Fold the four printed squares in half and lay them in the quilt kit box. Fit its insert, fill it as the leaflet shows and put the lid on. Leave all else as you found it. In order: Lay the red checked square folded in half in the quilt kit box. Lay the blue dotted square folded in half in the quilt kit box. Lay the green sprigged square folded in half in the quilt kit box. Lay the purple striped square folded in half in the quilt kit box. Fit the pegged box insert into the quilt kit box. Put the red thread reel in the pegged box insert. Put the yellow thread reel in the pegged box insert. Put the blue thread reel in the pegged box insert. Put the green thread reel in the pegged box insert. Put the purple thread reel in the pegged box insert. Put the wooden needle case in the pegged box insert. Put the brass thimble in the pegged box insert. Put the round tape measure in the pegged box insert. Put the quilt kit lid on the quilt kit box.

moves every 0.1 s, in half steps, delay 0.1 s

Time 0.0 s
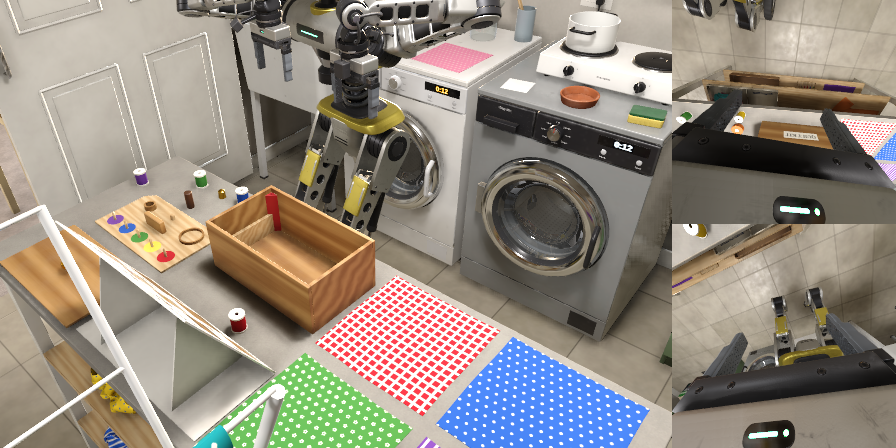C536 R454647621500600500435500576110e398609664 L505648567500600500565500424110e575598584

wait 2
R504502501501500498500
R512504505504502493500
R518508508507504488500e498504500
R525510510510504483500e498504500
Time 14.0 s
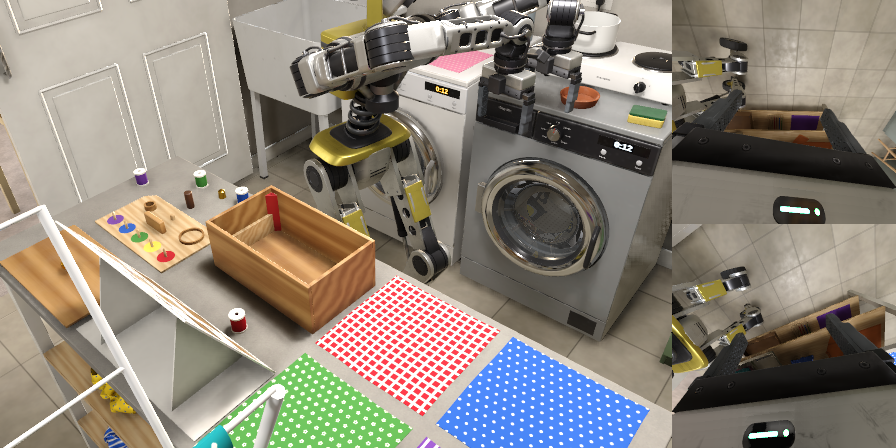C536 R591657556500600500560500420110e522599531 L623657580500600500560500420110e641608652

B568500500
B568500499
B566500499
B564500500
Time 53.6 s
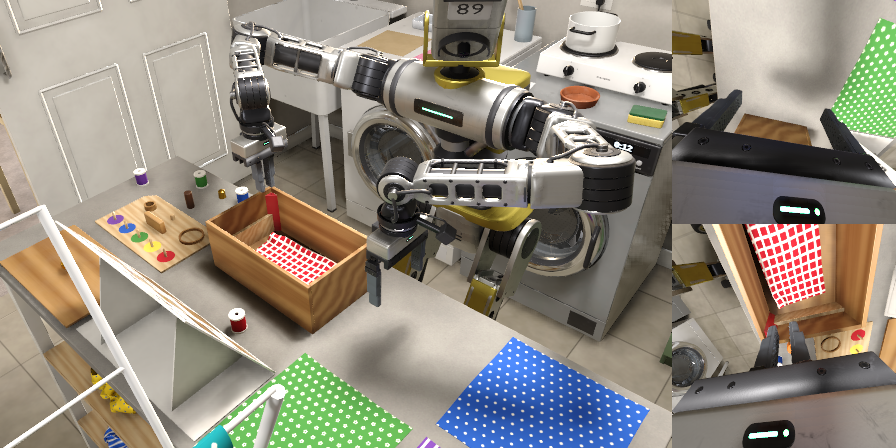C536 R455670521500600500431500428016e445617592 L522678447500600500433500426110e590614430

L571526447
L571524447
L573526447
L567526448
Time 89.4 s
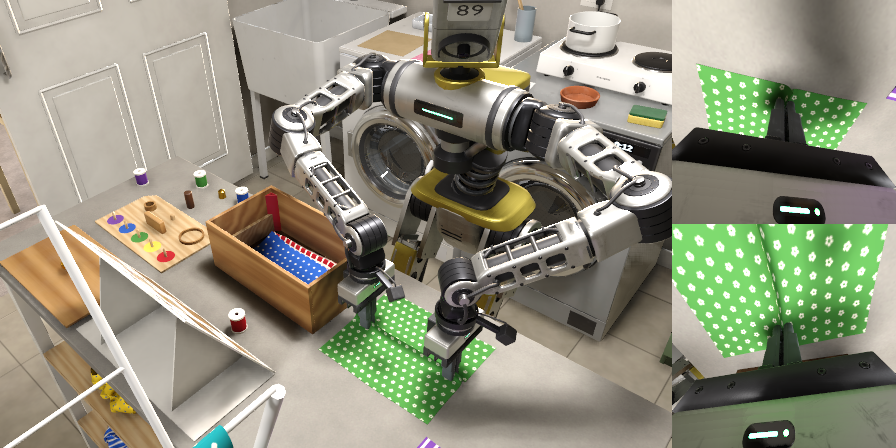C536 R507710456500600500433500426002e473635516 L542710424500600500433500426002e608626429

hold
hold
R500504500500500500505 L502502500500500500505
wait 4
R500490500 L500488500
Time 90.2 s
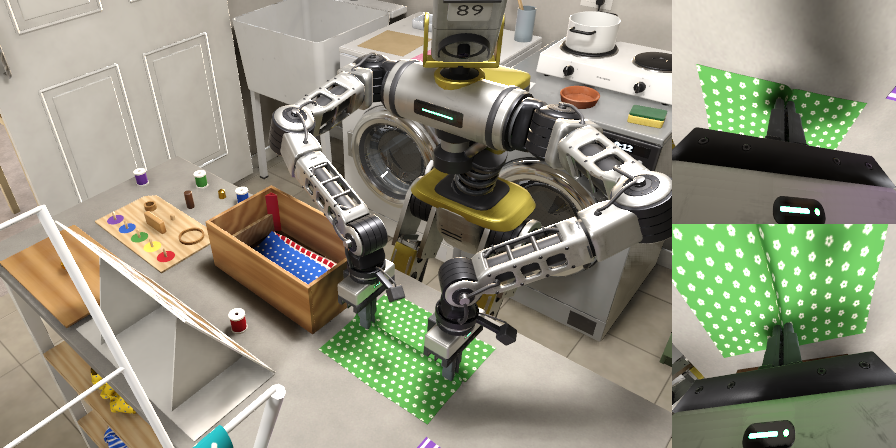C536 R507710456500600500433500426002e473635516 L542710424500600500433500426002e608626429

R500474500 L500474500
R498462500 L500462498
R498458500 L500458498
R500456500 L500456500
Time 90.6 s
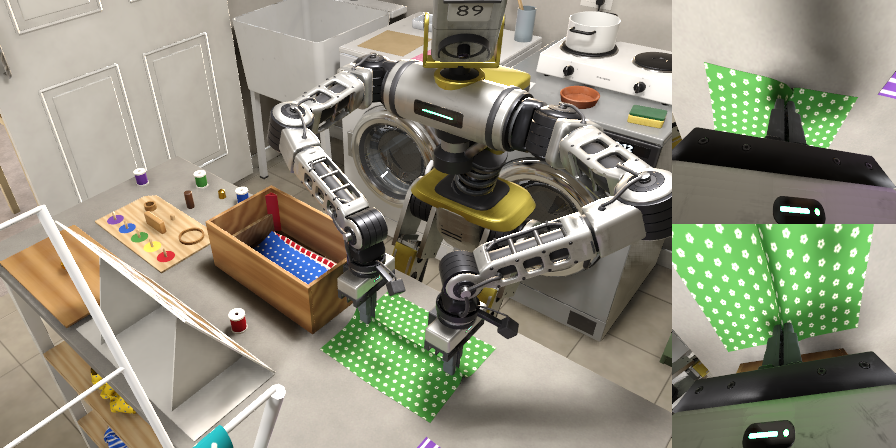C536 R507705456500600500433500426002e472632516 L543705423500600500433500426002e610624429

R500456500 L500456500
R500456502e499472504 L500458500e505478505
R500456500e501470504 L500458500
R498458500 L500456500
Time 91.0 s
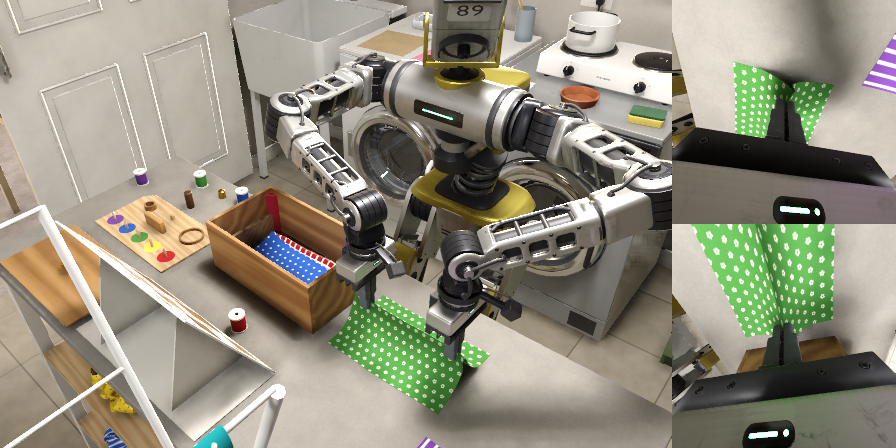C536 R507695456500600500433500426002e471627517 L542695423500600500433500426002e612620430

R500458500 L500456498
R500456500 L500456498
R498454500 L500454500
R498444500 L500446500
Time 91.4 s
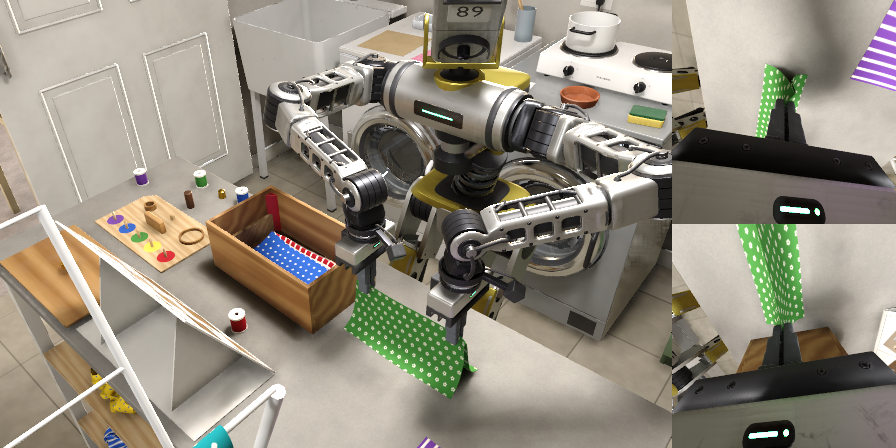C536 R507685456500600500433500426002e471622518 L542685423500600500433500426002e613617431

R500434500 L500434500e504474507
R500424500 L502422500e502468510
R500418502 L500416500e501470510
R500414502 L500414500e496472509
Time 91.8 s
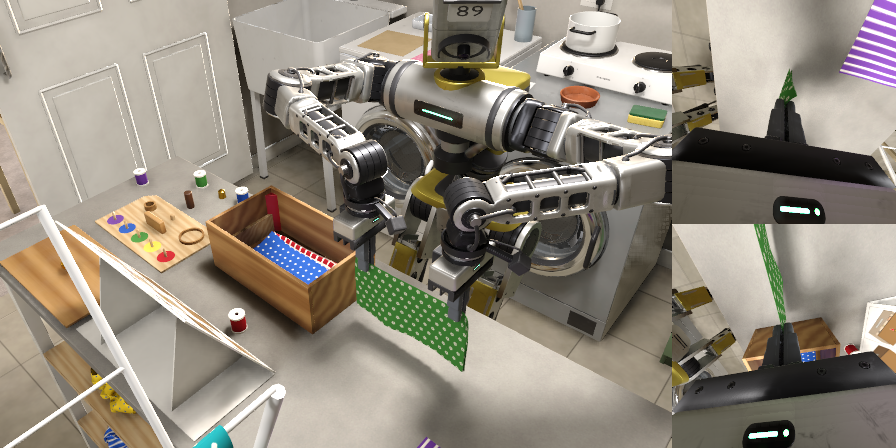C536 R507671456500600500433500426002e472615519 L543671423500600500433500426002e614612433

R498414500 L500416500e494470510
R495422505 L495422505
R488434517 L489434515
R470460538500502500500e474472535 L472460536
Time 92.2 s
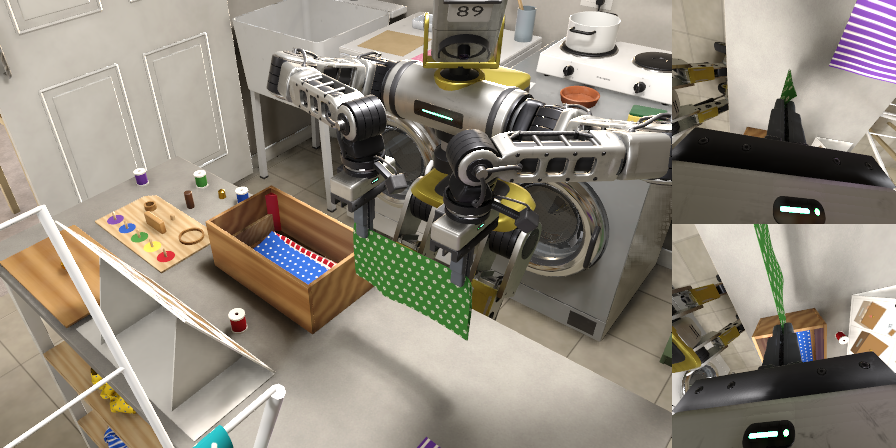C536 R507652456500600500433500426002e475607521 L542652424500600500433500426002e613606435

R457486558 L456486556
R447498569 L449496567e456476505
R448500571 L447500569e451474508
R448500571 L448502571e449478509
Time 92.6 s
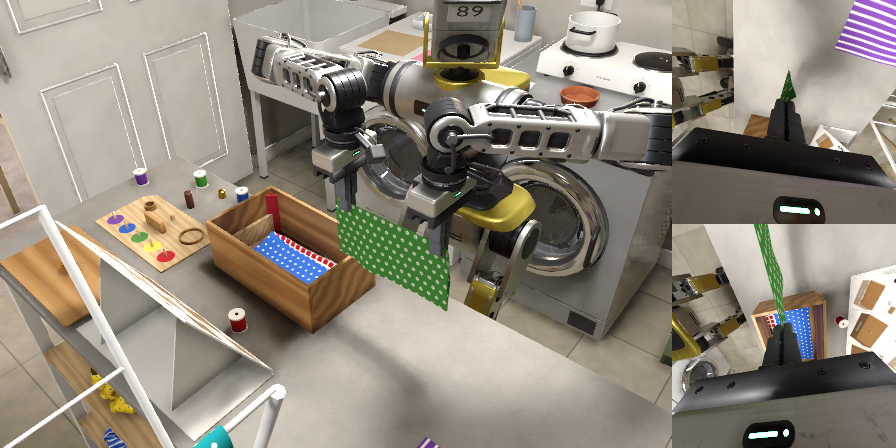C536 R498647468500600499433500426002e465603531 L534646435500600500433500426002e605600436

R448500571 L448502571500502500500e445480512
R448500571502502501500 L447502569e442480515
R448500571 L447502569e440482517
R448500571 L447502569e439482520
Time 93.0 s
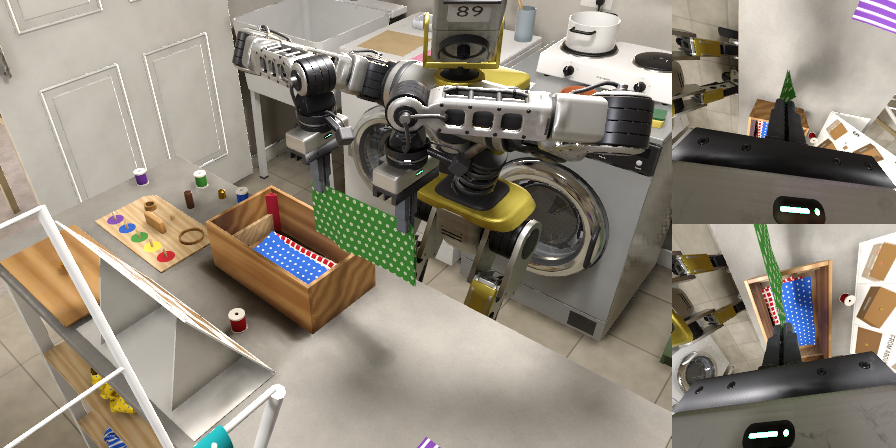C536 R486647483500600500432500427002e454604547 L522646450500600499432500427002e593595439

R448500571 L447502569502502501500e438484524
R448500571 L447502569e437486528
R450500570500502500500 L447502569
R448500571 L448502571
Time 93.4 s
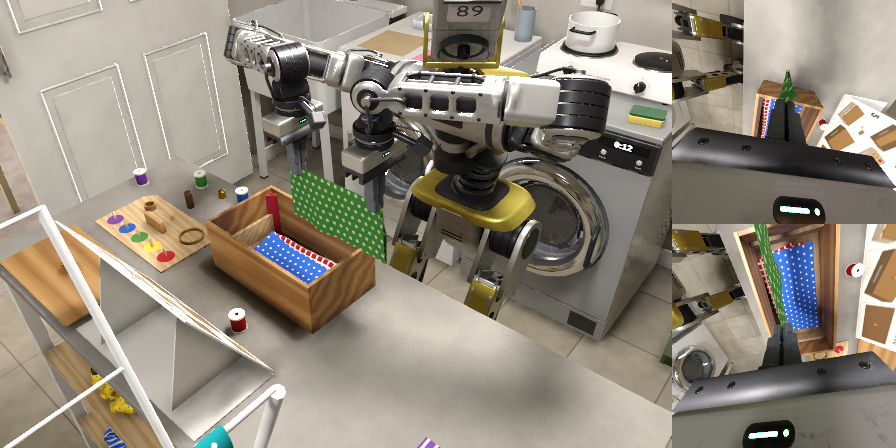C536 R475647499500600500432500427002e448607564 L510646466500600500431500427002e579592444

R447500569 L447502569
R451502566 L451504566500502500500e438492542
R457506560 L455508559
R472518544 L469518541
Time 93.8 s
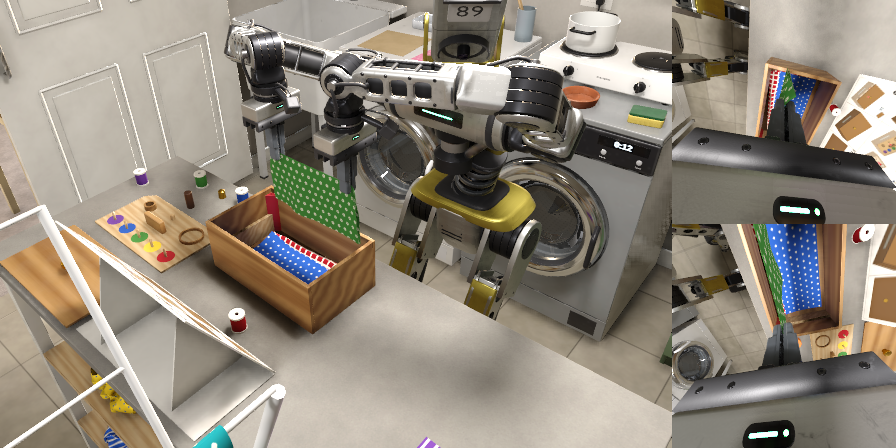C536 R464647514500600499431500427002e445612581 L499647481500600500431501428002e565590452

R485532522502502501500 L485532522
R496542509 L496544509
R503548503e498516515 L501552504
R503550503e499514513 L503554503
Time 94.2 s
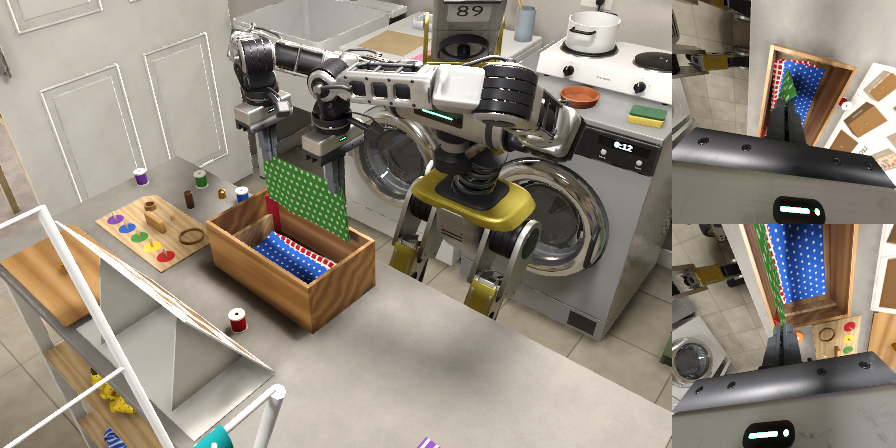C536 R460653521500600500431500428002e444617588 L494653487500600500431500428002e559592455

R503552503e499516511 L505554503e493512496
R503552503 L504552501
R503552503 L502552501
R502552501 L502554501
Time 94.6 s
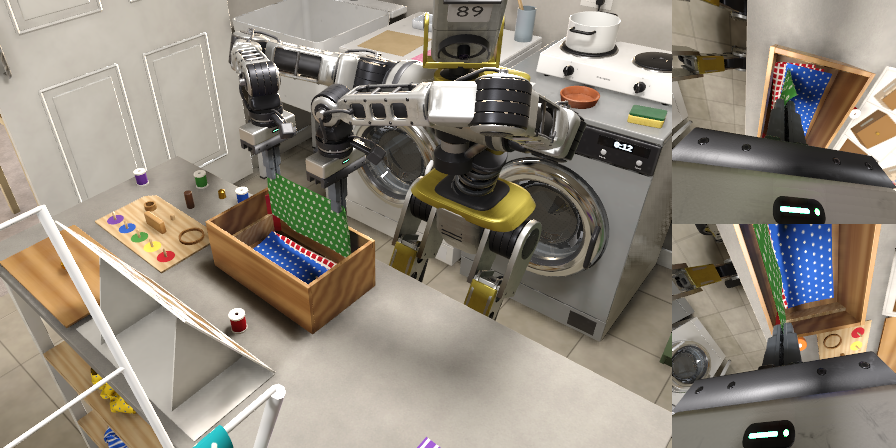C536 R460665521500600500431500428002e444620591 L495664488500600500431500428002e557595453

R500548502 L502550501
R498540499 L500542498
R494532493 L494532493e490512501
R489526488 L489526488
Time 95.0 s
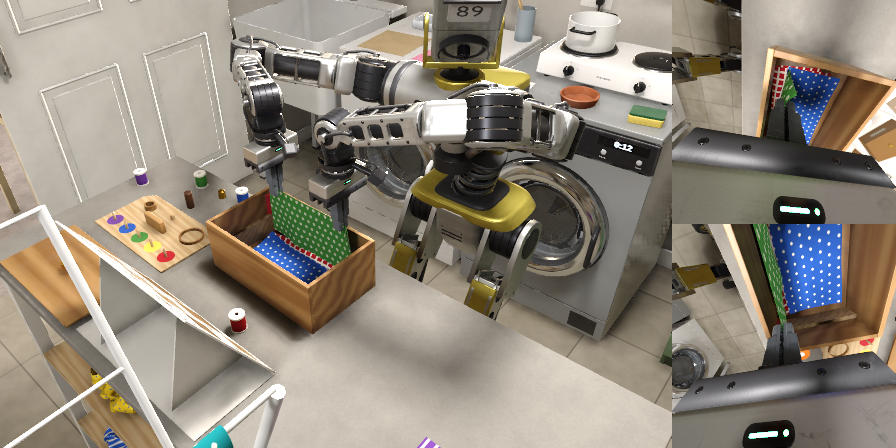C536 R460675521500600500431500428002e443624591 L495675488500600500431500428002e554600452

R486524487 L486522487
R484522485 L486520485
R484520485 L485520483
R483520484 L485522483
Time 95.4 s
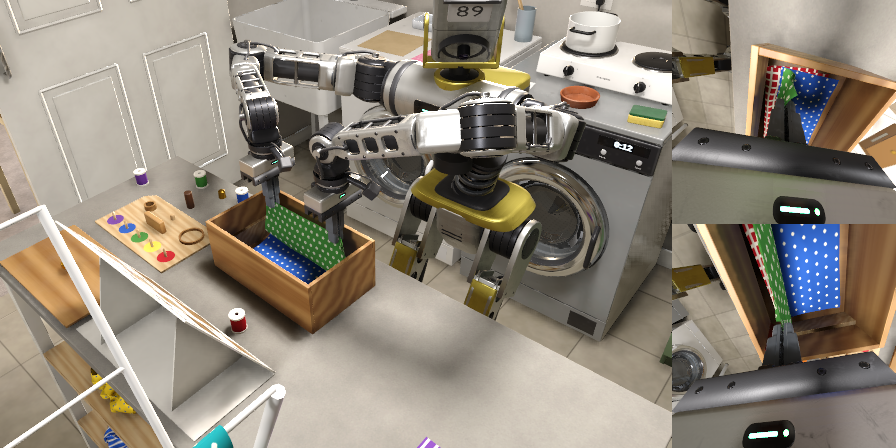C536 R458681519500600500431500428002e443626589 L492681485500600501431500428002e552603452

R483520484 L483520484
R486520485 L483520484
R483520484 L485520483
R483520484 L485520483
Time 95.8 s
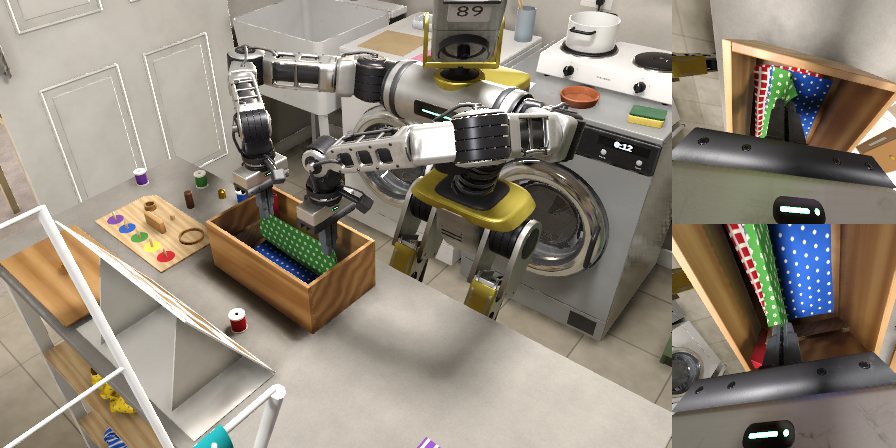C536 R454685515500600500431500428002e442628586 L489685482500600501431501428002e550608451

R486520485e499502486 L485520483
R484520485e499502486 L485520483
R483518484e499502486 L483520484
R486518485 L486518485
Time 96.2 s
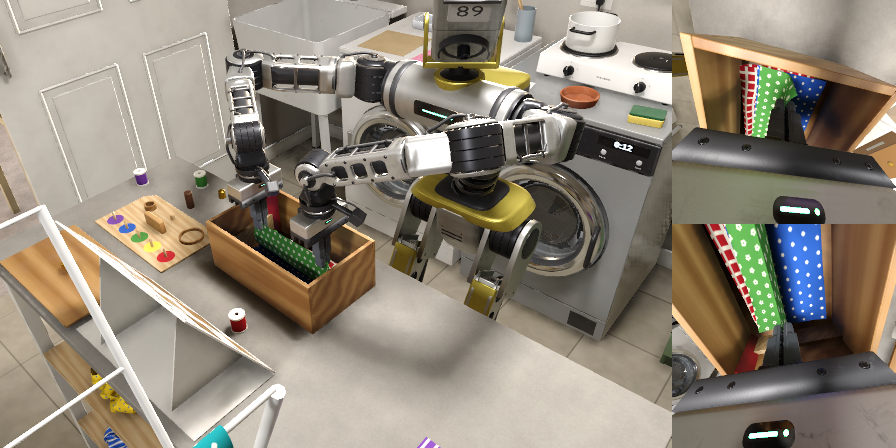C536 R451690511500600500431500428002e442629582 L486690478500600501431501428002e548612451

R486518487 L488518486
R486518487 L486518487e491508506
R486518487 L486518485
R486518487 L486518487
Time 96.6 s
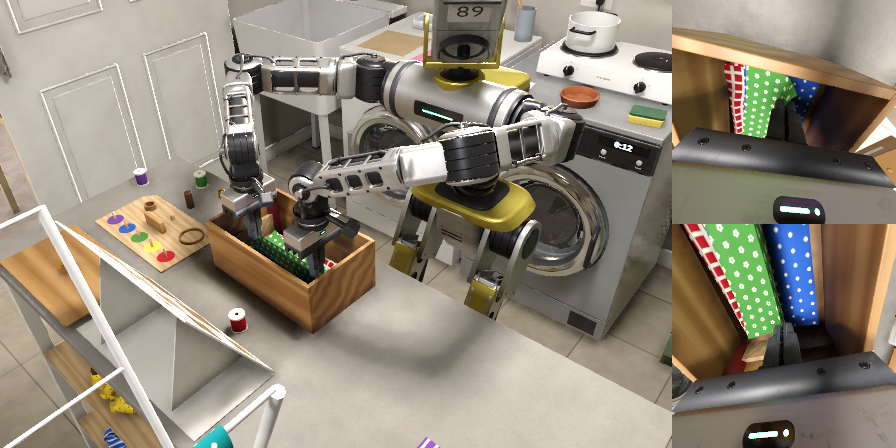C536 R448694508500600500431500428002e441630579 L482694475500600501431500428002e546615452

R486518487 L488518486
R489518488 L488516486
R489514488 L491516488
R492508494 L494510493
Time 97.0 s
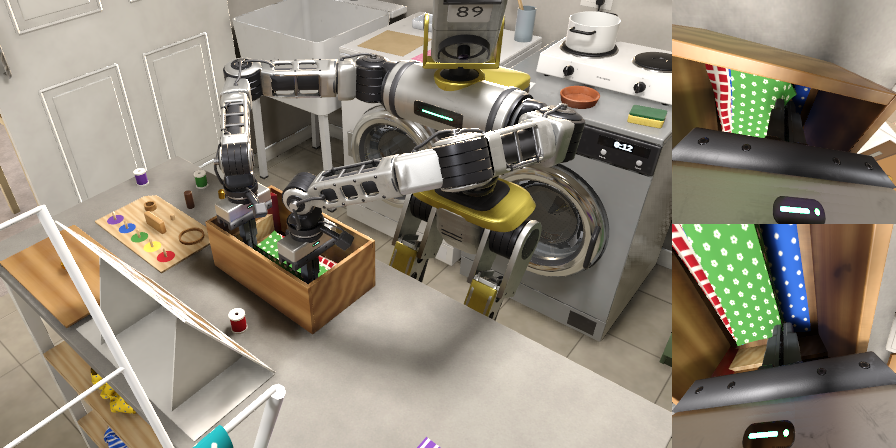C536 R445698505500600500431500428002e441632576 L480698472500600501431501428002e545618453

hold
hold
hold
R500500500
R500500500500500498514 L500498498498500500514
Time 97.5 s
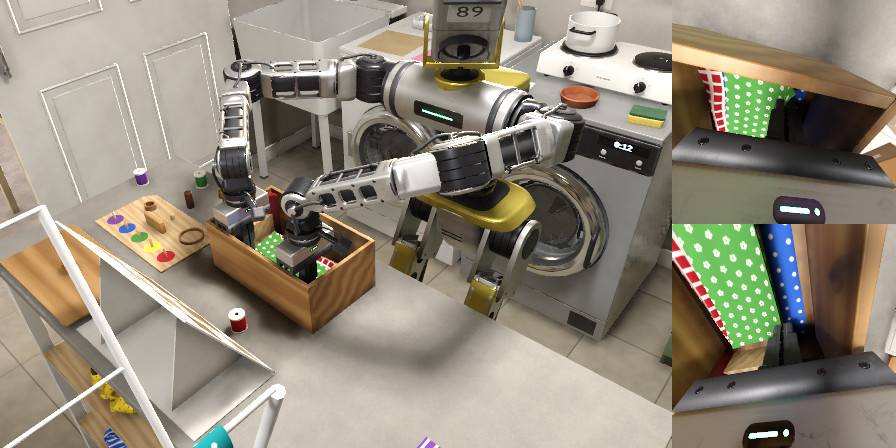C536 R444699504500600500431500428002e441632575 L479699471500600500431500428002e544620453

R498496499 L499496496
R495492495 L497492497500500500500
R494486491 L493486496
R494484491 L492484492
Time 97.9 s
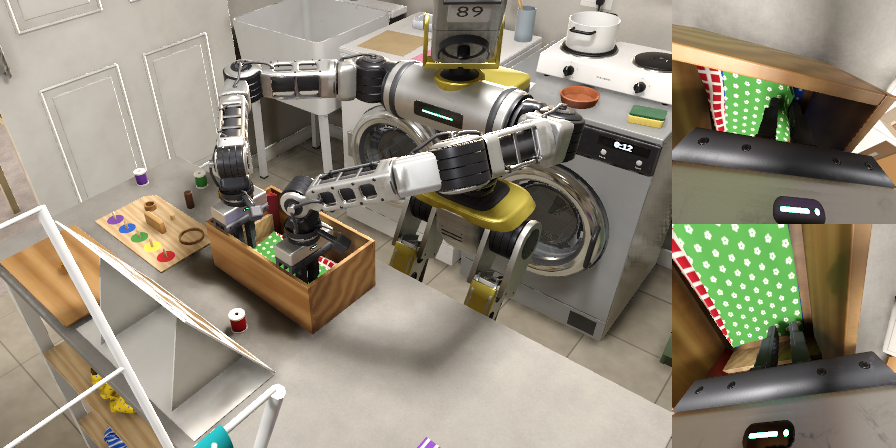C536 R443698504500600500431500428016e441632575 L478698470500600500431500428016e544619453

R494482493 L492482492
R494480493 L492480494
R499474496 L496474501
R504464501 L501464506
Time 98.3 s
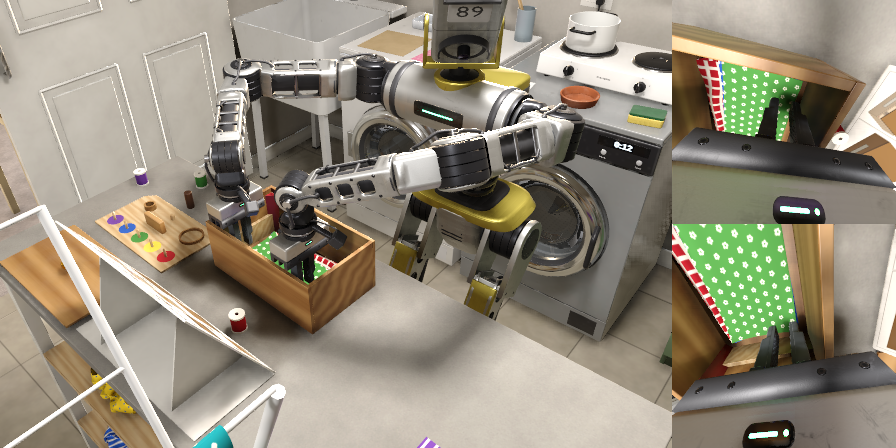C536 R442694502501600500431500428016e441631574 L477694469500600500431500428016e544618453

R510450506e502474508 L507450511e507464504
R515440509 L508440515
R515436509 L508436515
R514440507 L508440515
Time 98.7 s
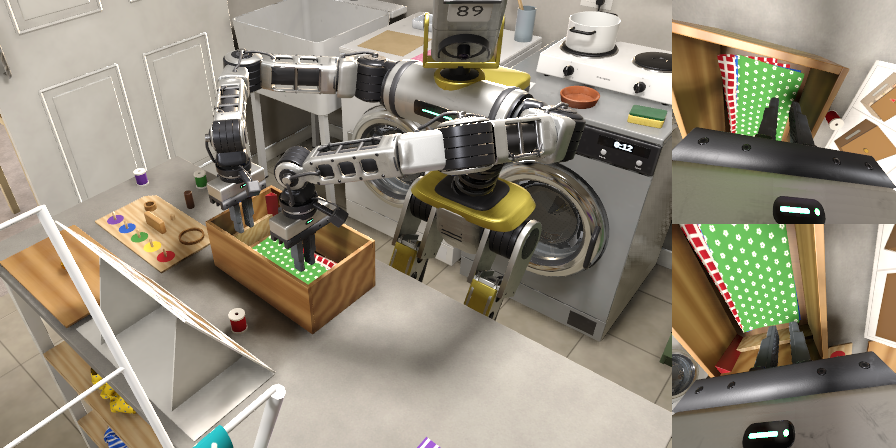C536 R444682503500600500431500428016e442626575 L478682471500600500431500428016e546612454

R512454505 L507454511
R507470504 L504468507
R502484501 L501484504
hold
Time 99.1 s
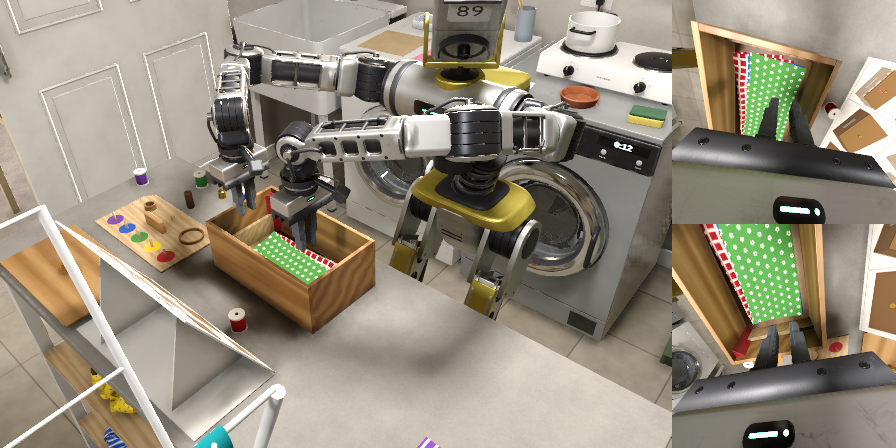C536 R446673505500600500431500428016e442623576 L479673474500600500431500428016e548607455

R500500500
hold
L500500498500500500540
L505500495500496500540
L510500489500488500540
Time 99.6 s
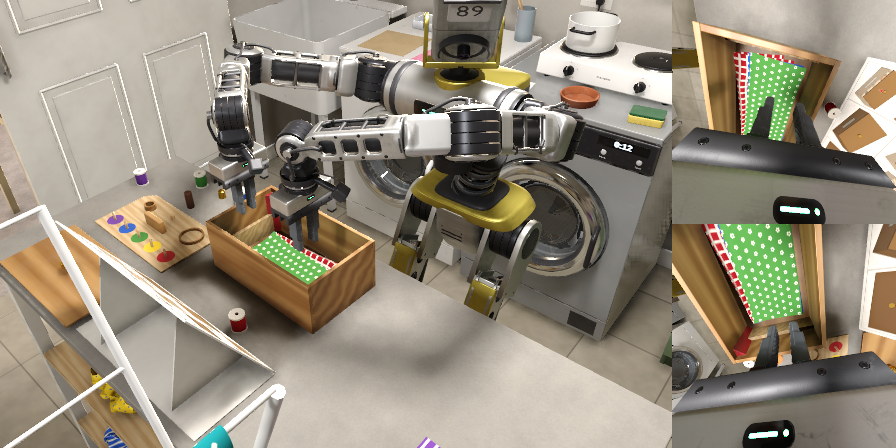C536 R446673505500600500431500428016e442622576 L479672473500600500431500427043e548606455

L517500479500482500518e516488490
L524498473500476500500
L529498468500472500500
L530498464500470500500
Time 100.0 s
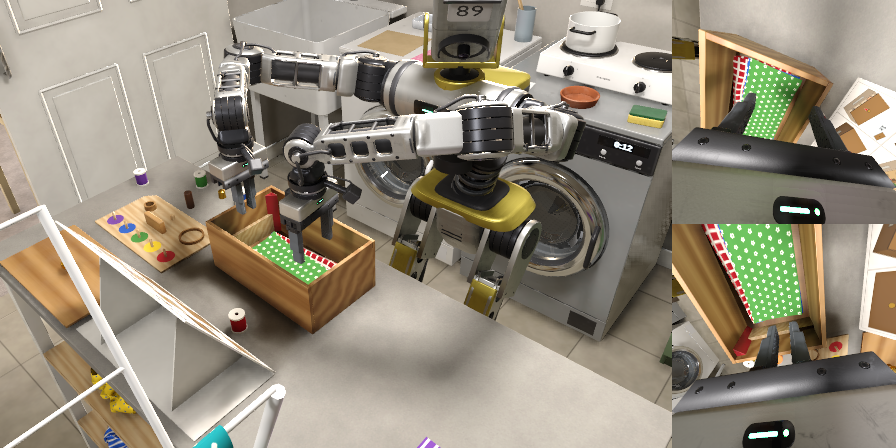C536 R446673505500600500431500428016e442622576 L484672468500600500443500418075e552604452

L530498464502468500500
L532498463502466500500
L532498463500466498500e533486485
L532498463500468498500e532484488
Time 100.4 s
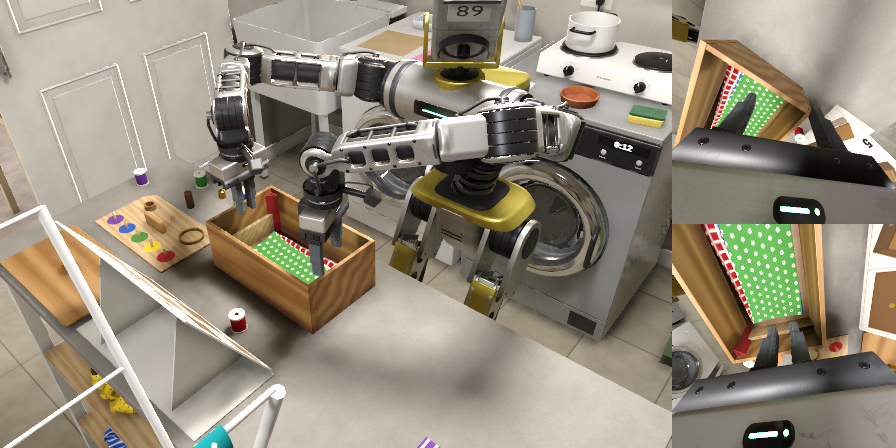C536 R446673505500600500431500428016e442622577 L491672460500600500466500406075e559603447

L530498464500468500500
L530500462500468500500
L528506456500466500500
L523512453500466500500
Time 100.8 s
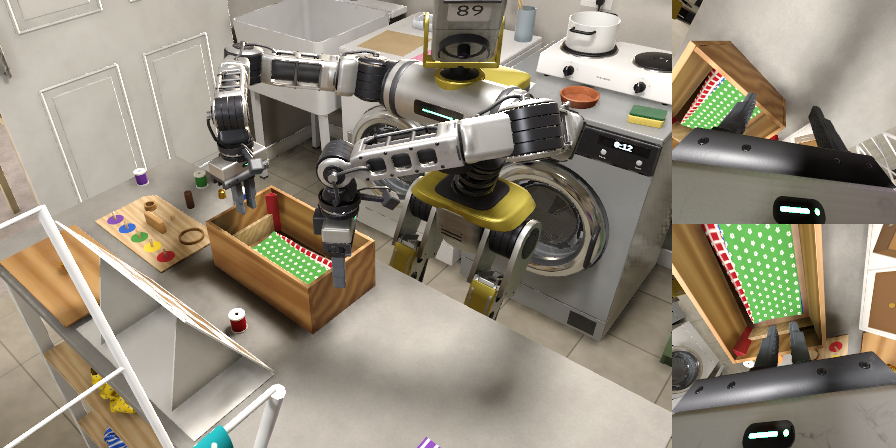C536 R446673505500600500431500428016e442622577 L497672452500600500490500400075e566600444

L520514450500466498500
L520516450500464498500e518502491
L522516449500464500500e518502491
L520514450500464500500
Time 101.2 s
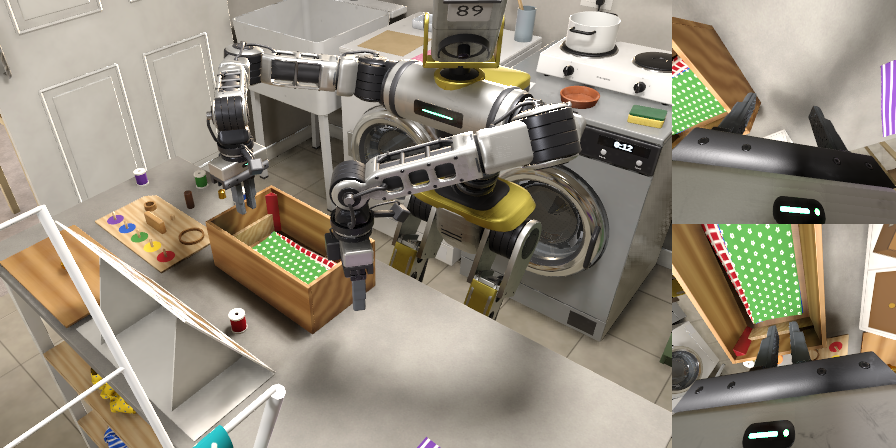C536 R446673505500600500431500428016e442622577 L502675441500600500518500402075e571601441

L520514450500464500500e522520482
L520516450500466500500e522524480
L522516449500466500500
L520516450498464500500
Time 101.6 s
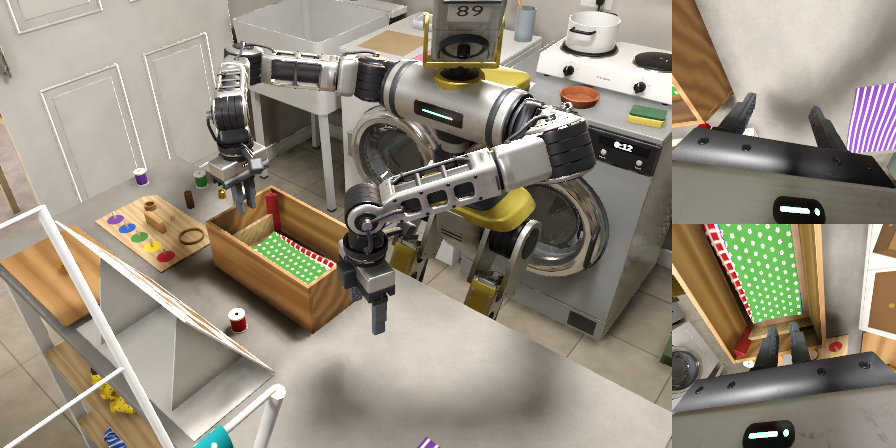C536 R446672505500600500431500428016e442622577 L507678429500600501544501410075e576605437

L520514450498464500500e517522485
L520514450500464500500e519528485
L523516451500466500500e514518490
L521516451500466500500
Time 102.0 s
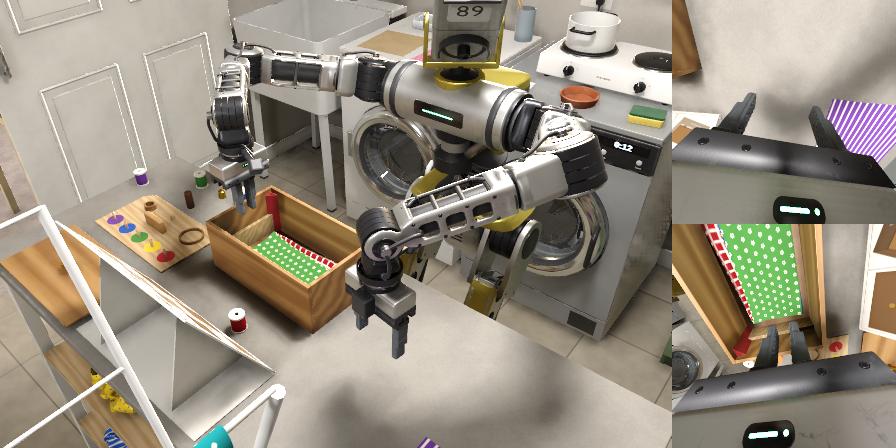C536 R446673505500600500431500428016e442622577 L512682418500600500567500426075e580610434

L520514450500464500500
L522516449500464500500e511530487
L520516450500464500500
L520516450500464500500
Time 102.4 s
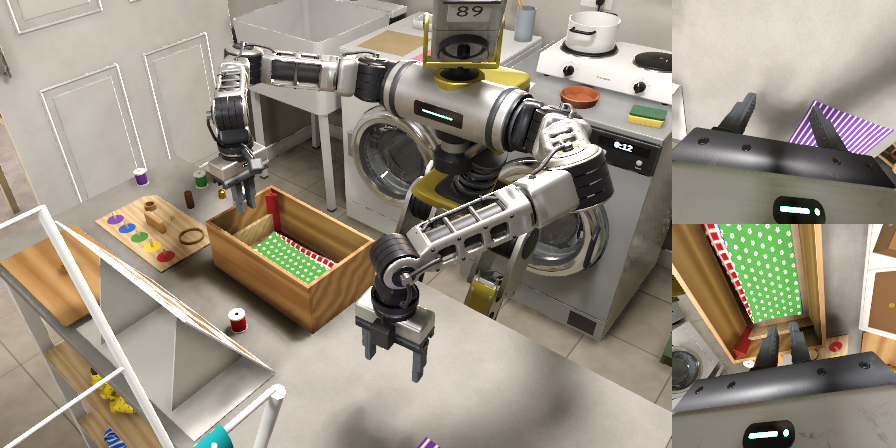C536 R446673505500600500431500428016e442622576 L517685407500600501585500447075e582614432

L520514450498466500500
L521516451498466500500
L521516453500466500500
L520518456500470500500
